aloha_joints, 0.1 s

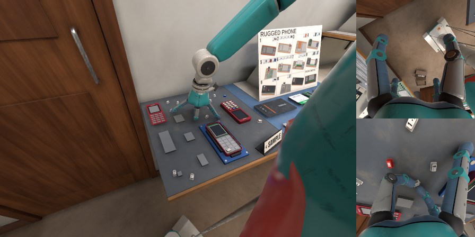R joints 54 68 -99 99 70 -43 -76, 366 -390 806, 3 3 -100, -62 79 0, 8, tips 0 -10 111, 93 0 112, 0 11 111, -96 0 109. L joints 85 54 -58 99 -81 104 -25, 452 199 1199, 0 0 -100, 0 -100 0, 126, tips 0 73 123, 73 0 123, 0 -73 123, -73 0 123. Torso joints 564. Base. Head -45 43. Camera 135 -59 1163, 52 -52 -68, -71 -71 0
[1.482, 0.942, -1.012, 1.734, -1.417, 1.811, -0.443, 1.00, 0.000, 0.073, 0.123, 0.073, 0.000, 0.123, 0.000, -0.073, 0.123, -0.073, 0.000, 0.123, 0.950, 1.185, -1.728, 1.725, 1.217, -0.747, -1.330, 0.06, 0.000, -0.010, 0.111, 0.093, 0.000, 0.112, 0.000, 0.011, 0.111, -0.096, 0.000, 0.109, 0.564, 0.000, 0.000, 0.000, -0.784, 0.751]

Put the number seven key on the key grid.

[1.482, 0.942, -1.012, 1.734, -1.417, 1.811, -0.443, 1.00, 0.000, 0.073, 0.123, 0.073, 0.000, 0.123, 0.000, -0.073, 0.123, -0.073, 0.000, 0.123, 0.951, 1.185, -1.728, 1.725, 1.218, -0.747, -1.330, 0.00, 0.000, -0.006, 0.111, 0.096, 0.000, 0.109, 0.000, 0.007, 0.111, -0.097, 0.000, 0.108, 0.564, 0.000, 0.000, 0.000, -0.784, 0.751]
